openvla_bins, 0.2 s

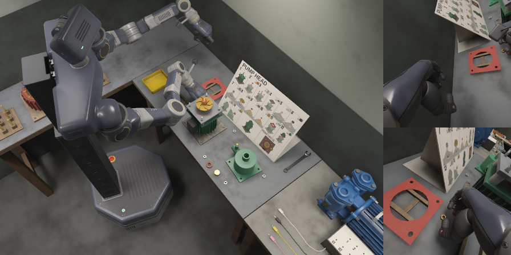R 60 -162 1769, 20 34 92, 74 56 -37, 13, tips 17 27 107, 18 67 108, 6 43 74, -10 40 66, -22 39 60. L 64 -447 1752, 6 50 86, -89 -37 27, 21, tips 16 -22 107, 17 -72 108, 6 -43 74, -10 -40 66, -22 -39 60. Base. Camera 1466, -3 -52 -86

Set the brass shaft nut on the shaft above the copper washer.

128 134 137 128 128 128 34 128 128 128 128 128 128 128 128 128 128 128 128 128 128 128 128 128 128 128 128 128 58 128 128 128 128 128 128 128 128 128 128 128 128 128 128 128 128 128 128
